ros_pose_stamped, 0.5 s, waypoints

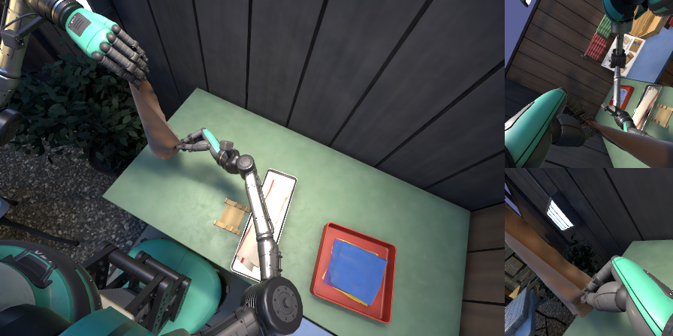R 478 22 959, -49 83 -26, 86 51 -1, 0, tips 13 42 126, 18 50 125, 4 47 126, -13 47 121, -27 49 109. L 479 73 1189, 21 -52 -83, 39 82 -42, 0, tips 13 -43 124, 20 -52 126, 4 -49 126, -12 -47 122, -27 -49 109. Base. Camera 238 -305 1560, 41 15 -90, 45 -89 5
right_pose: {position: {x: 0.4781, y: 0.0215, z: 0.9586}, orientation: {x: -0.394, y: -0.688, z: -0.300, w: 0.531}}
right_gripper: {position: 0.0000}
right_thumb: {thumb_x: 0.0134, thumb_y: 0.0415, thumb_z: 0.1255}
right_index: {index_x: 0.0182, index_y: 0.0496, index_z: 0.1251}
right_middle: {middle_x: 0.0043, middle_y: 0.0472, middle_z: 0.1261}
right_ring: {ring_x: -0.0127, ring_y: 0.0472, ring_z: 0.1212}
right_little: {little_x: -0.0275, little_y: 0.0488, little_z: 0.1090}
left_pose: {position: {x: 0.4786, y: 0.0732, z: 1.1886}, orientation: {x: 0.166, y: 0.941, z: -0.250, w: 0.155}}
left_gripper: {position: 0.0000}
left_thumb: {thumb_x: 0.0133, thumb_y: -0.0432, thumb_z: 0.1239}
left_index: {index_x: 0.0202, index_y: -0.0517, index_z: 0.1260}
left_middle: {middle_x: 0.0038, middle_y: -0.0494, middle_z: 0.1261}
left_ring: {ring_x: -0.0125, ring_y: -0.0473, ring_z: 0.1220}
left_little: {little_x: -0.0272, little_y: -0.0488, little_z: 0.1094}
base: {forward: 0.0000, left: 0.0000, turn_left: 0.000}

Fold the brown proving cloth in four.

right_pose: {position: {x: 0.4785, y: 0.0199, z: 0.9593}, orientation: {x: -0.394, y: -0.691, z: -0.300, w: 0.527}}
right_thumb: {thumb_x: 0.0173, thumb_y: 0.0684, thumb_z: 0.1152}
right_index: {index_x: 0.0191, index_y: 0.0355, index_z: 0.1194}
right_middle: {middle_x: 0.0049, middle_y: 0.0401, middle_z: 0.1223}
right_ring: {ring_x: -0.0127, ring_y: 0.0471, ring_z: 0.1212}
right_little: {little_x: -0.0273, little_y: 0.0497, little_z: 0.1090}
left_pose: {position: {x: 0.4790, y: 0.0743, z: 1.1880}, orientation: {x: 0.165, y: 0.942, z: -0.247, w: 0.158}}
left_gripper: {position: 0.0001}
left_thumb: {thumb_x: 0.0179, thumb_y: -0.0636, thumb_z: 0.1147}
left_index: {index_x: 0.0195, index_y: -0.0380, index_z: 0.1205}
left_middle: {middle_x: 0.0047, middle_y: -0.0413, middle_z: 0.1221}
left_ring: {ring_x: -0.0125, ring_y: -0.0472, ring_z: 0.1220}
left_little: {little_x: -0.0275, little_y: -0.0495, little_z: 0.1094}
base: {forward: 0.0001, left: -0.0001, turn_left: 0.000}
